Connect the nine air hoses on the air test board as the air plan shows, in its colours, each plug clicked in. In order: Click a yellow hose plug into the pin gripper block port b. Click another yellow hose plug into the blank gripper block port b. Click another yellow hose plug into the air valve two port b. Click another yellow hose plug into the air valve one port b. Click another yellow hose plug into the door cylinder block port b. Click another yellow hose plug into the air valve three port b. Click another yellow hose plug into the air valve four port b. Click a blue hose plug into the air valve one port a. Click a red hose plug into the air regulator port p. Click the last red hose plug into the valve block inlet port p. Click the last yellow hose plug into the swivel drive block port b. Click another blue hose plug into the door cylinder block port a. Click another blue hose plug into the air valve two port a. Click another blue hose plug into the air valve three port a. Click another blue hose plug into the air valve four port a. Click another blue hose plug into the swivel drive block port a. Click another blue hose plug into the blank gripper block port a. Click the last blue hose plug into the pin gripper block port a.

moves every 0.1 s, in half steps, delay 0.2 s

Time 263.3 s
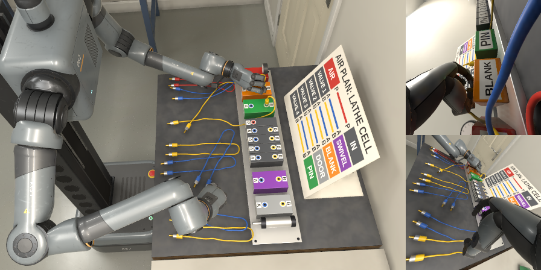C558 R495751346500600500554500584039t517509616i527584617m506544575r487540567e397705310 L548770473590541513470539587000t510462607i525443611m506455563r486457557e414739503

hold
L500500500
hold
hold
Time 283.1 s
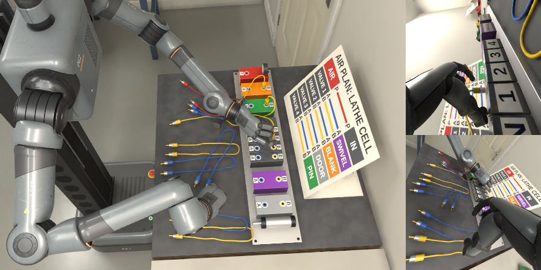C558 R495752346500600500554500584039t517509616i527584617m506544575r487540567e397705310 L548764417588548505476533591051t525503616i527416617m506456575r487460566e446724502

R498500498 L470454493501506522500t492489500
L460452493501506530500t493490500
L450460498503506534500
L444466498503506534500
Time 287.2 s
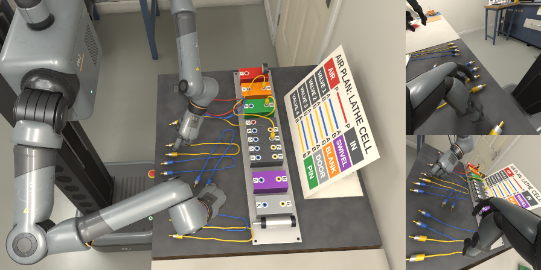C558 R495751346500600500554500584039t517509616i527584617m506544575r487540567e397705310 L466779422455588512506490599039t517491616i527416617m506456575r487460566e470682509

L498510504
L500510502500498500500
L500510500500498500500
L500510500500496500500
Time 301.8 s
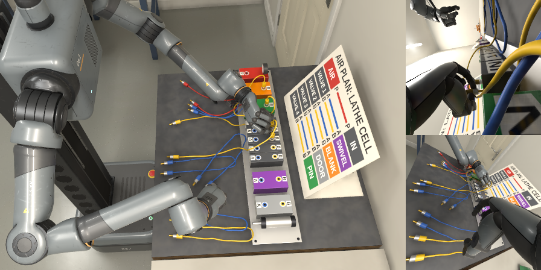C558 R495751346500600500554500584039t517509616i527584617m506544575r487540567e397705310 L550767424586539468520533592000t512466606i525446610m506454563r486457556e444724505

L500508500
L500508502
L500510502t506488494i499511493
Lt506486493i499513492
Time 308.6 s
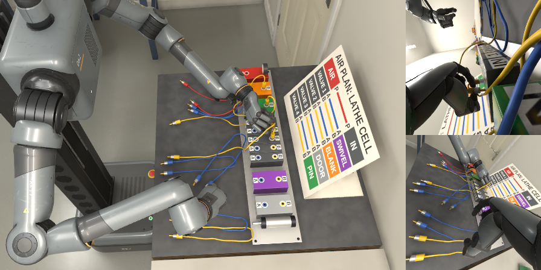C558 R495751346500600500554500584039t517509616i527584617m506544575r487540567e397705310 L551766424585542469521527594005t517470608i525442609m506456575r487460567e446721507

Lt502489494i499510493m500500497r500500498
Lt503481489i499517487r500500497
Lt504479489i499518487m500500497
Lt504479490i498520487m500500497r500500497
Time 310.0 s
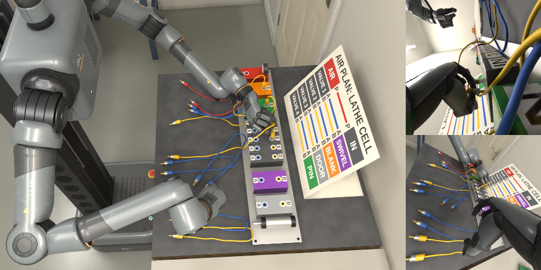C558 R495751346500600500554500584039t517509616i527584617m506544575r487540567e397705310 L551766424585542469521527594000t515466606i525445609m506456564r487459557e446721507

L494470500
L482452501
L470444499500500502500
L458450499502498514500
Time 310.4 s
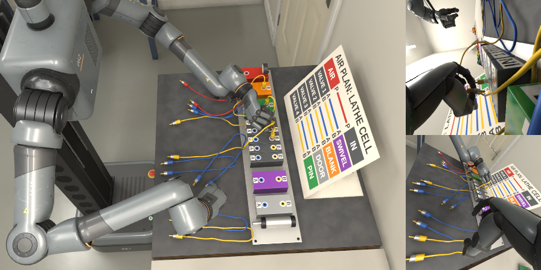C558 R495751346500600500554500584039t517509616i527584617m506544575r487540567e397705310 L549761424585542469521527594000t515466607i525445609m506455563r487458557e446720512

L452462498505496528500
L448476498505496536500
L446484498505496538500
L446490500507496538500
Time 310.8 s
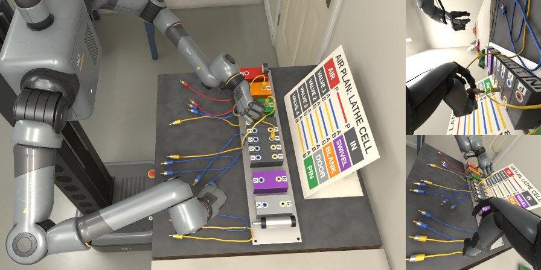C558 R495751346500600500554500584039t517509616i527584617m506544575r487540567e397705310 L538753424577557472514527595000t514466607i525445609m506455563r486458557e447710523

L446494500507496536500
L444498500505494536500
L444502498505494538500
L444504498507496538500
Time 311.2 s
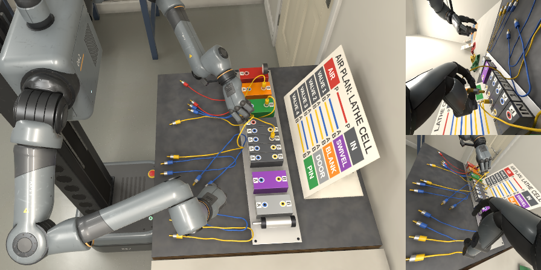C558 R495751346500600500554500584039t517509616i527584617m506544575r487540567e397705310 L526752424560577478503525597000t514466607i525445609m506455563r486458557e453695530

L446504498507496538500
L446506500507496538500
L444508500507496538500
L444510500505496536500t508480488i498520484r500499500e522440485
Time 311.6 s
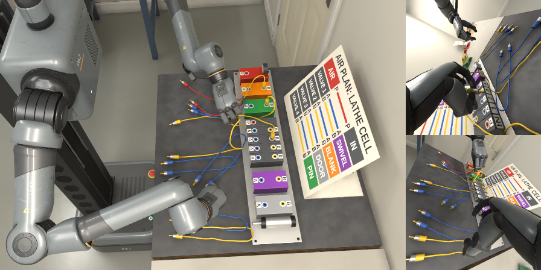C558 R495751346500600500554500584039t517509616i527584617m506544575r487540567e397705310 L513754424536592484493519598000t514466607i525445609m506455563r486458557e459680529

L444510498505496536500e521446479
L444512498507496538500e525442471
Re498500500 L446514498507496538500e527436461
L446518498507496538500
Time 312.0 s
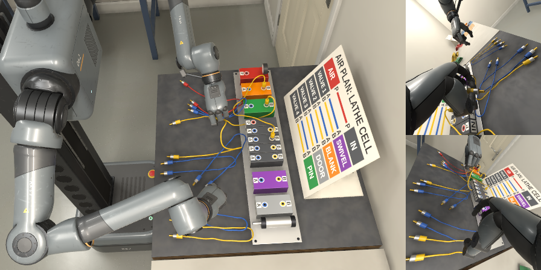C558 R495751346500600500554500584039t517509616i527584617m506544575r487540567e397705310 L499757424511599489485512598000t515466607i525445609m506455563r486457556e463668525

L448518498507496536500e526440447
L450522500507494536500e517482465
L448526500507494538500
L448528500507494538500
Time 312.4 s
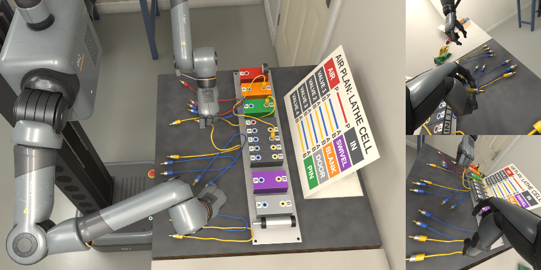C558 R495751345500600500554500584039t517509616i527584617m506544575r487540567e397705310 L487761424484599494480502598000t515466607i525445609m506455563r486457556e468658516

L450532502505496536500
L450544500505496532500
L452554500505496526500
L462560499502498514500e503546484
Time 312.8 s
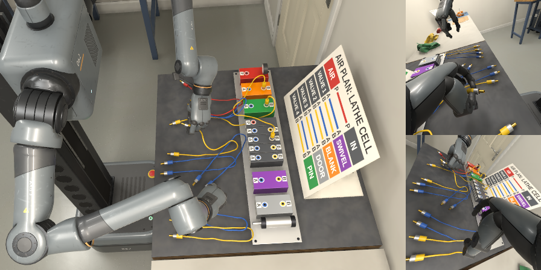C558 R495751346500600500554500584039t517509616i527584617m506544575r487540567e397705310 L475768425459591497477492597000t515466607i525445609m506455563r486457556e468669517

L474560501t509479489e503534484
L486550500
L494536500
L498520500
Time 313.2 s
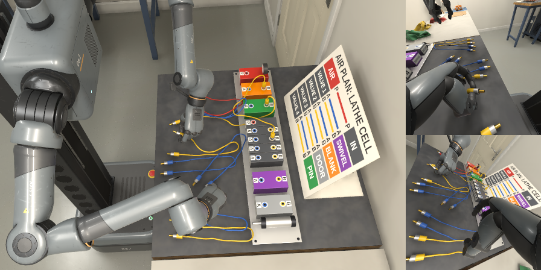C558 R495751346500600500554500584039t517509616i527584617m506544575r487540567e397705310 L469781424453588498477490597000t516466607i525445609m506455563r486457556e469678514

hold
hold
hold
hold
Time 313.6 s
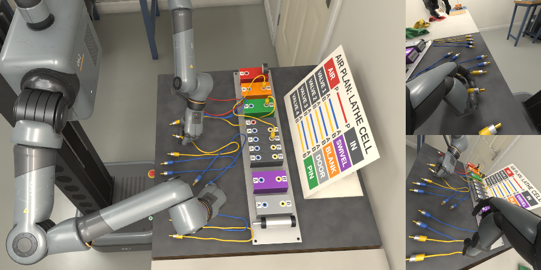C558 R495751346500600500554500584039t517509616i527584617m506544575r487540567e397705310 L469783424453588498477490597000t517466607i525445609m506455563r486457556e468680513

L500502500
L500506500
L500508500
L500508500
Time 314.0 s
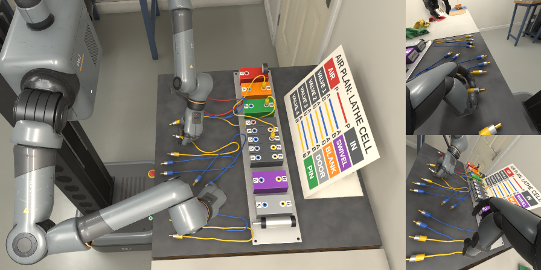C558 R495751346500600500554500584039t517509616i527584617m506544575r487540567e397705310 L469784424453588498477490597000t517467607i525445609m506455563r486457556e468680513

L500508500
L500508502
L500500500
L500498502t504477487i498521485
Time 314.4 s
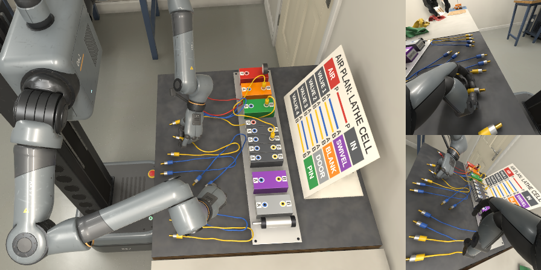C558 R495751346500600500554500584039t517509616i527584617m506544575r487540567e397705310 L468785424453588498477490597000t517467607i525445609m506455563r486457556e468682513

hold
hold
hold
hold
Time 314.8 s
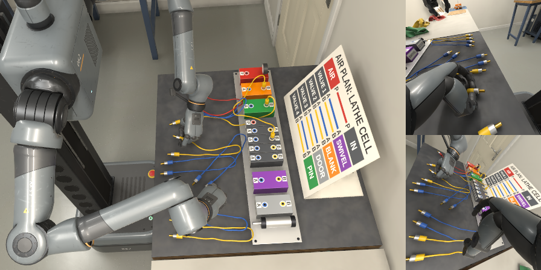C558 R495751346500600500554500584039t517509616i527584617m506544575r487540567e397705310 L469785424453588498477490597000t514466607i525446609m506455563r486457556e468681513

hold
Lt506482491i499517488
Lt502493497i499507496
Lt500501500i500499500
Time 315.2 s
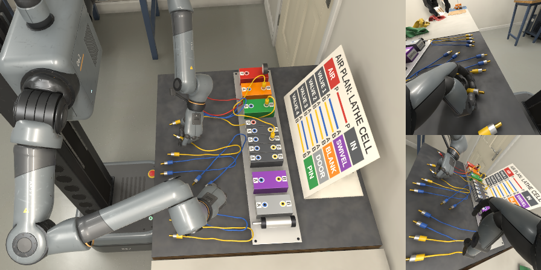C558 R495751346500600500554500584039t517509616i527584617m506544575r487540567e397705310 L469785424453588498477490597000t513466607i525446609m506455563r486457556e468681513

hold
Lt501501500i500498500
Lt501502500i500498500
Lt501505501i501494500m500500501r500500501
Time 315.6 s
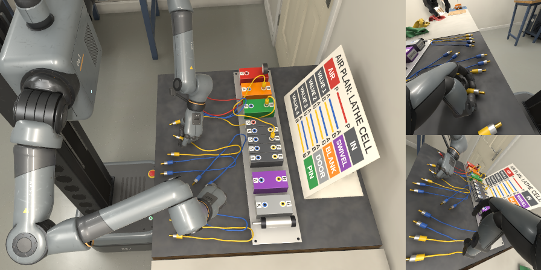C558 R495751346500600500554500584039t517509616i527584617m506544575r487540567e397705310 L469785424453588498477490597002t513468607i525444609m506455563r486457556e468681513

L500500500t502510501i501489499m500501505r500501505
Lt503506500i501492499m500502507r500503506
Lt503501500m500501508r500502507
Lm500500506r500501505
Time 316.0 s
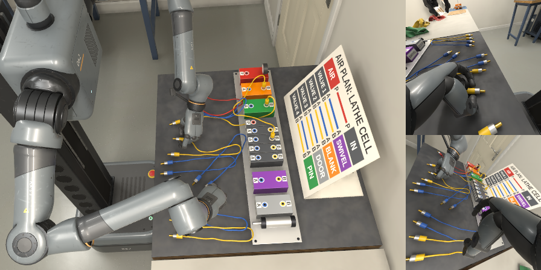C558 R495751346500600500554500584039t517509616i527584617m506544575r487540567e397705310 L469785424453588498477490597014t515476608i526434609m506456568r487458561e468681513

L500498500m500500504r500500504
hold
L500498500m500500501
L500498500m500500501
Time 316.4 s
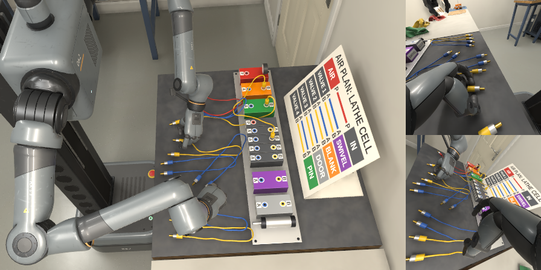C558 R495751346500600500554500584039t517509616i527584617m506544575r487540567e397705310 L469785424453588498477490597012t517474608i526434608m506456574r487459566e468681513

L500498500
hold
hold
hold
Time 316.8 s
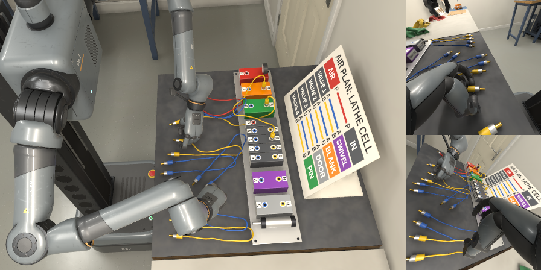C558 R495751346500600500554500584039t517509616i527584617m506544575r487540567e397705310 L469784424453588498477490597012t517474608i526434608m506456575r487459566e468681513

hold
hold
hold
hold
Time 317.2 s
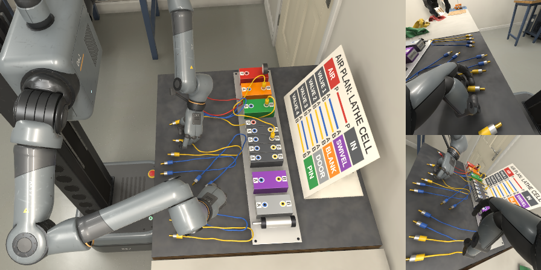C558 R495751346500600500554500584039t517509616i527584617m506544575r487540567e397705310 L469784424453588498477490597012t517474608i526434608m506456575r487459566e468681513

hold
hold
hold
L500500498500510500500
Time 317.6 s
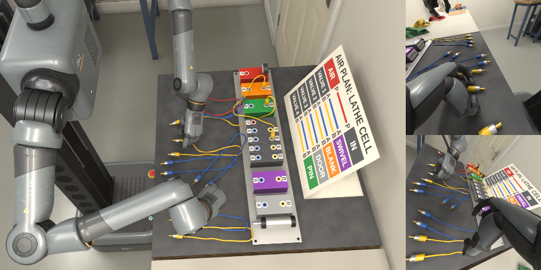C558 R495751346500600500554500584039t517509616i527584617m506544575r487540567e397705310 L469784424453588498477490597012t517474608i526434608m506456575r487459566e468681513

L502500496500520500500
L504500494500526502500
L506500492502528502500
L504500492500530500500
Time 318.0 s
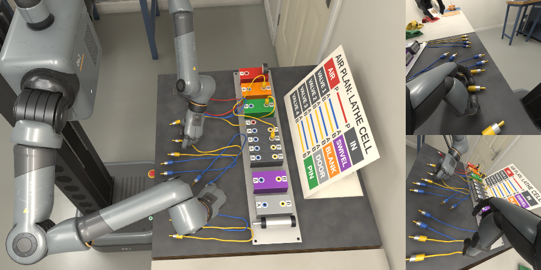C558 R495751346500600500554500584039t517509616i527584617m506544575r487540567e397705310 L469785424453588504489490599012t517474608i526434608m506456575r487459566e468685512

L504500492500530500500
L504500494500526500500
L502500494500520500500
L502500498500512500500
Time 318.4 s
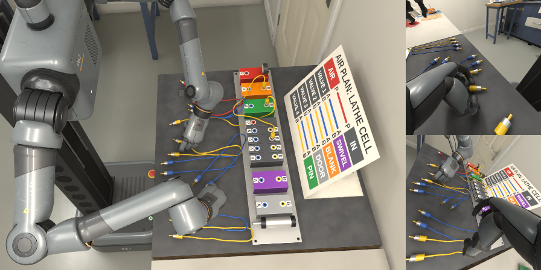C558 R495751346500600500554500584039t517509616i527584617m506544575r487540567e397705310 L470784422455588514511490599012t517474608i526434608m506456575r487459566e468689506

hold
hold
hold
hold
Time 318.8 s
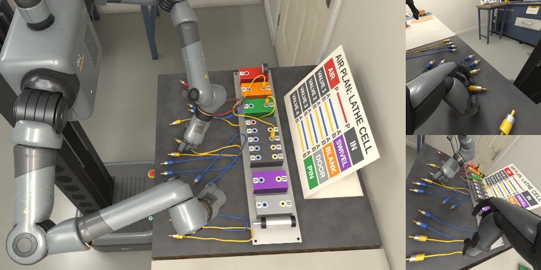C558 R495751346500600500554500584039t517509616i527584617m506544575r487540567e397705310 L470784422455588516516490598012t517474608i526434608m506456575r487459566e469690505

L500502500
L500506500
L500510500
L500510500i500500501
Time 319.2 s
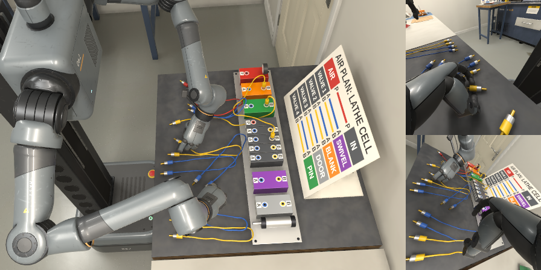C558 R495751346500600500554500584039t517509616i527584617m506544575r487540567e397705310 L470785422455588516516490598012t517474608i526434608m506456575r487459566e469691505

L500510500e502498494
L500498500e500498502
Li500501500r500500501
hold
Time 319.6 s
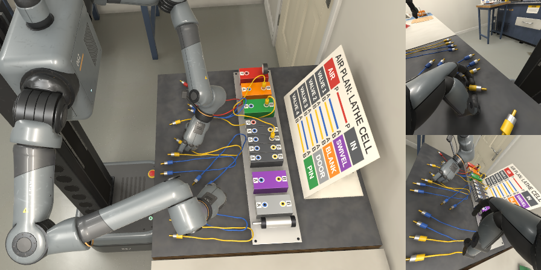C558 R495751346500600500554500584039t517509616i527584617m506544575r487540567e397705310 L470786422456588516516491598012t517474608i526433609m506456575r487460566e469691504

hold
hold
hold
L500498500t500498500i500502500
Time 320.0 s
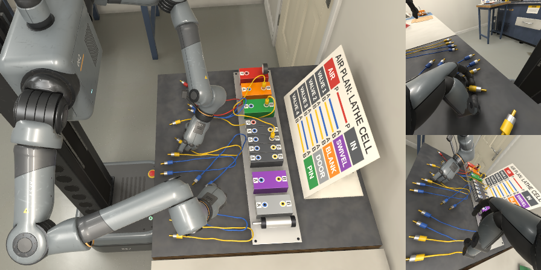C558 R495751346500600500554500584039t517509616i527584617m506544575r487540567e397705310 L470786422456588516516490598012t517474608i526434609m506456575r487460567e468691505

L500496500t500495500i499505500
hold
Li499505500
Lt500498500i499506500
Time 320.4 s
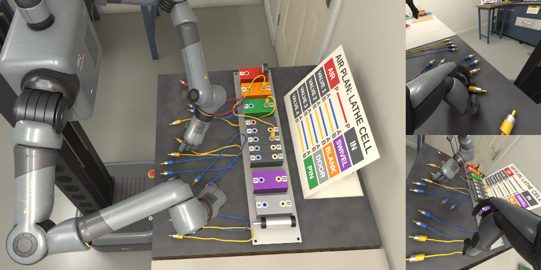C558 R495751346500600500554500584039t517509616i527584617m506544575r487540567e397705310 L470785422455588516516490598007t517470608i525438609m506456575r487460567e468691505

hold
Lt500502499i500501499
Lt501492496i499509495m500500498r500500498
Lt503483491i499517489m500500497r500500497
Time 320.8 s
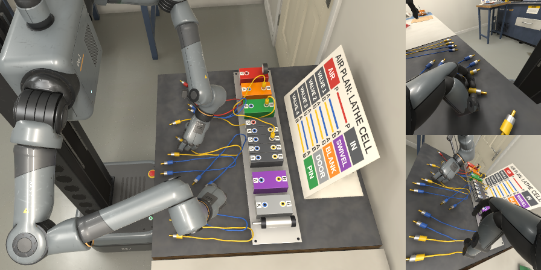C558 R495751346500600500554500584039t517509616i527584617m506544575r487540567e397705310 L470785422455588516516490598004t517469608i525442610m506456575r487460567e468691505

Lt504477488i499521485
Lt503481491i499517489m500500497r500500497
Lt503485493i499514491m500500497r500500497
Lt502489495i499511494m500500497
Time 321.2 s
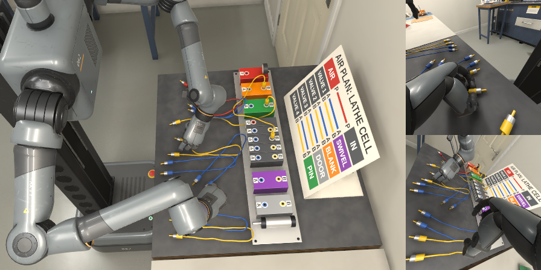C558 R495751346500600500554500584039t517509616i527584617m506544575r487540567e397705310 L470785422455588516516490598001t517468608i525444609m506456572r487460564e468691505

Lt502488495m500500497r500500497
Lm500500497
hold
Li499512493m500500497r500499497
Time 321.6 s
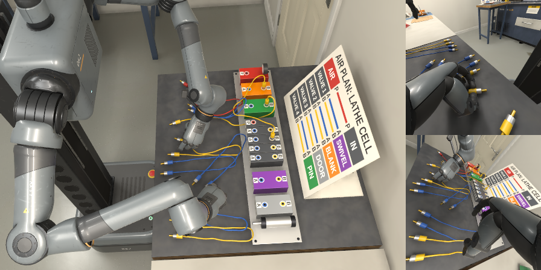C558 R495751346500600500554500584039t517509616i527584617m506544575r487540567e397705310 L470785422455588516516490598001t517468608i525444610m506456568r487460560e468691505

Li499511493
Lt501493496i499506495m500500501r500500501
Lt500499498i500498498m500500506r500501505
Lt501503499i501493499m500500509r500502507
Li501493500m500500506r500500506
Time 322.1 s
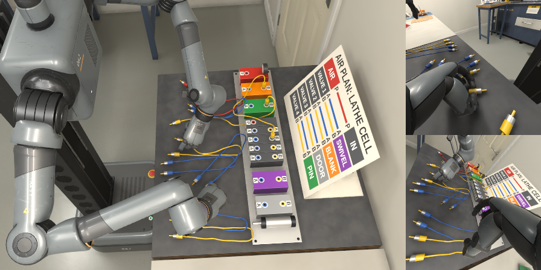C558 R495751346500600500554500584039t517509616i527584617m506544575r487540567e397705310 L470785422455588516516490598001t517468608i525444609m506456566r487459559e468691505

Li501494501m500500504r500500506
Li500498501
Lt499501501r500499503
hold
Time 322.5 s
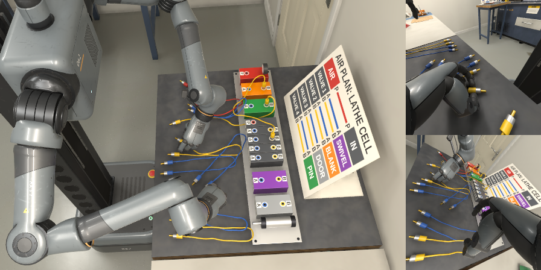C558 R495751346500600500554500584039t517509616i527584617m506544575r487540567e397705310 L470785422455588516516490598007t518470607i525436609m506457574r487460567e468691505

L502500500
L504500500
L506502500
L506502500r500500499
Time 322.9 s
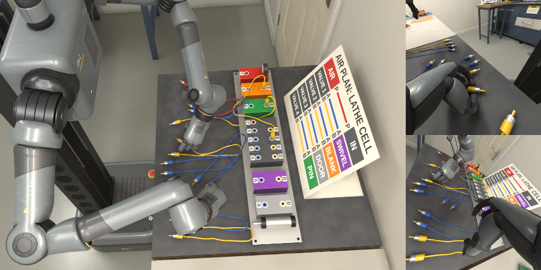C558 R495751346500600500554500584039t517509616i527584617m506544575r487540567e397705310 L470785422456588516516490598008t517471608i525437609m506457575r487459569e468691505

hold
hold
L500502500r500501499
Lt501497500i500503500
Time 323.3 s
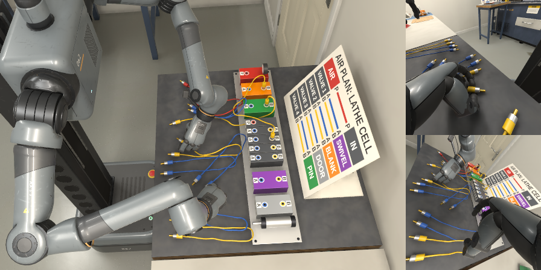C558 R495751346500600500554500584039t517509616i527584617m506544575r487540567e397705310 L471785422456588516516490598008t517471608i525437609m506457575r487459568e468691504

Lt500495500i499506500
hold
Li500506499
Lt501498498i500504497
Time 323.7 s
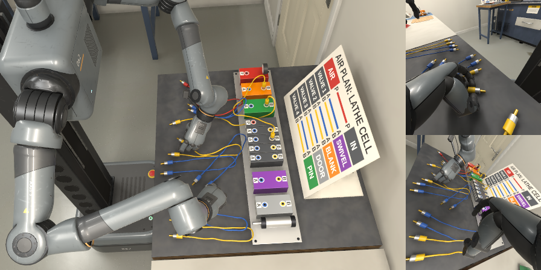C558 R495751346500600500554500584039t517509616i527584617m506544575r487540567e397705310 L471785422456588516516490598003t517468608i525440610m506457575r487460567e468691504

Lt502489494i499512493m500500498r500500497
Lt504480488i499519487m500500497
Lt504477487i498521486r500500497
Lt504481490i499518489m500500497r500500497
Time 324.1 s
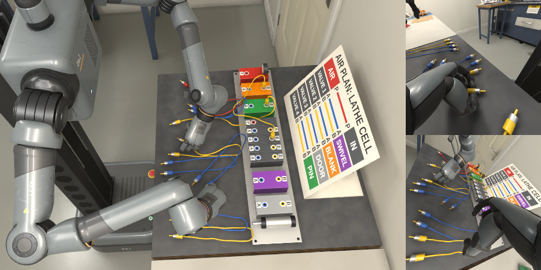C558 R495751346500600500554500584039t517509616i527584617m506544575r487540567e397705310 L471785422456588516516490598001t517467607i525443608m506457574r487460565e468691504

Lt503485493i499514492m500500497r500500497
Lt503486493i499513492m500500497r500500497
Lt503484492i499515491m500500497r500500497
Lt504481490i499517488m500500497
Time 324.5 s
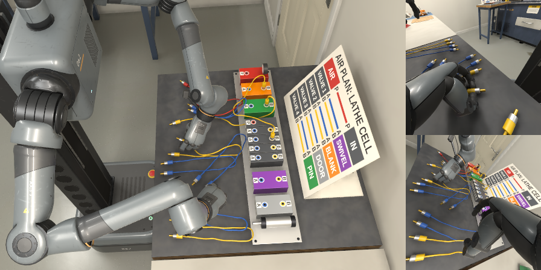C558 R495751346500600500554500584039t517509616i527584617m506544575r487540567e397705310 L471785422456588516516490598000t516467608i525444609m506457570r487460562e468691504

Lt504479489i498519487m500500497r500499497
Lt505477487i499521485m500500497
Lm500500497r500499498
Lt504480489i498519487m500499498r500499498
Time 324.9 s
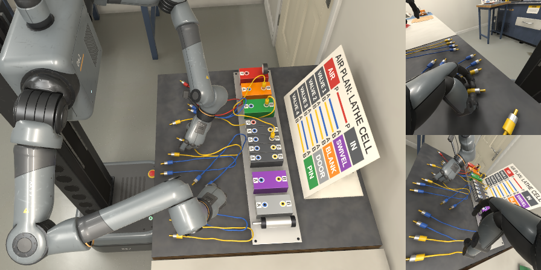C558 R495751346500600500554500584039t517509616i527584617m506544575r487540567e397705310 L471785422456588516516490598000t516467608i525444609m506456566r487459559e468691504

Lt505479488i499519486r500499499
Lt505477486i498521484m500499499r500499499
Lt505477487r500499499
Lt505479489i498519487
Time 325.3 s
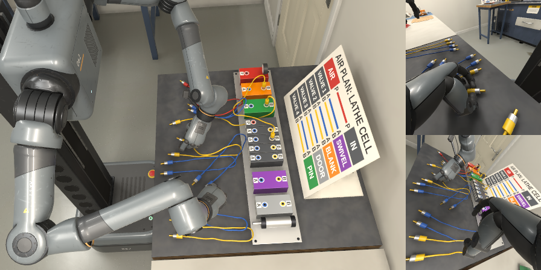C558 R495751346500600500554500584039t517509616i527584617m506544575r487540567e397705310 L471785422456588516516490598000t515467608i525445610m506456564r487458557e468691504

Lt505484492i499515490m500499499r500499499
Lt505487494i499512492
Lt505484492i499514490
Lt505485493i499514491
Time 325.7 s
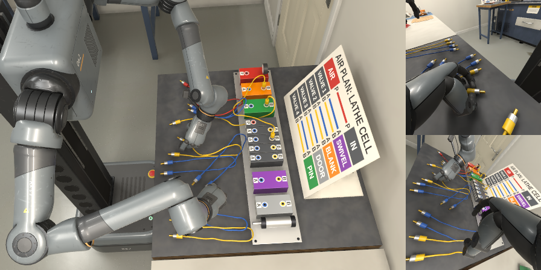C558 R495751346500600500554500584039t517509616i527584617m506544575r487540567e397705310 L471785422455588516516490598000t514466608i525445610m506455563r486457556e468691504

Lt504488494i499511493
Lt503493497i500506496
Lt500499500i500501500
Lt500501500i500499500
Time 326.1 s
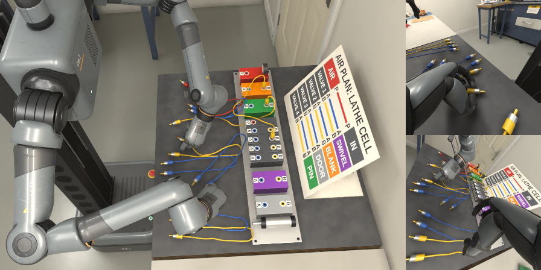C558 R495751346500600500554500584039t517509616i527584617m506544575r487540567e397705310 L471785422455588516516490598000t514466608i525445610m506454562r486457555e468691504

Lt500502500i500499500
Lt500502500i500498500
Lt500503500i500497500
Lt501508501i501490499m500501505r500502504
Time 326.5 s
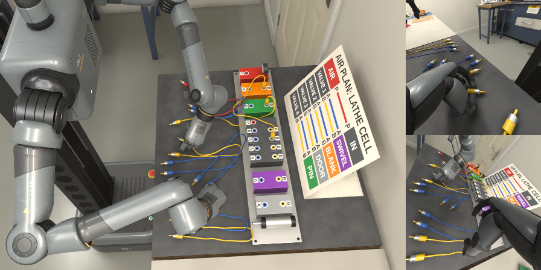C558 R495751346500600500554500584039t517509616i527584617m506544575r487540567e397705310 L471785422455588516516490598003t514469608i525444610m506454562r486457555e468691504

Lt502510501i501488499m500502507r500501505
Lt503509501i501492500m500500507r500501505
Lt502503499m500500506r500501505
Lt501497499i500501500m500500505r500501505
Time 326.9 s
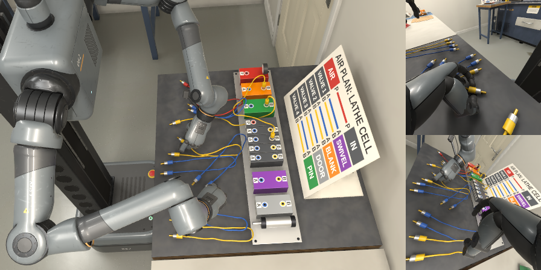C558 R495751346500600500554500584039t517509616i527584617m506544575r487540567e397705310 L471785422455588516516490598016t516477609i526433609m506456568r487458559e468691504

Lm500501504r500501505
Lm500501503
hold
L500498500m500500501r500500501
